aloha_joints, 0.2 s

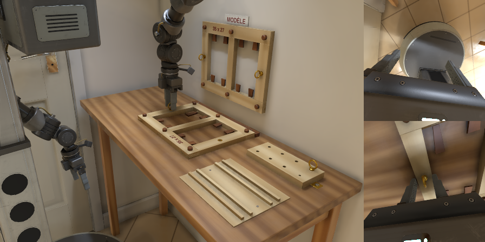R joints 88 -12 -134 78 -47 6 -168, 482 10 839, 0 0 -100, -15 -99 0, 37. L joints -30 -4 -3 78 -4 -41 3, 139 172 540, 11 -15 -98, 0 -99 15, 110. Torso joints 831. Base. Camera -198 -891 1270, 58 71 -41, 77 -63 0
[-0.523, -0.077, -0.047, 1.356, -0.075, -0.724, 0.056, 1.00, 1.528, -0.204, -2.338, 1.356, -0.822, 0.105, -2.939, 0.33, 0.831, 0.000, 0.000, 0.000]

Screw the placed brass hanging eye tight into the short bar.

[-0.523, -0.077, -0.048, 1.356, -0.075, -0.724, 0.056, 1.00, 1.527, -0.206, -2.340, 1.352, -0.821, 0.109, -2.947, 0.00, 0.831, 0.000, 0.000, 0.000]
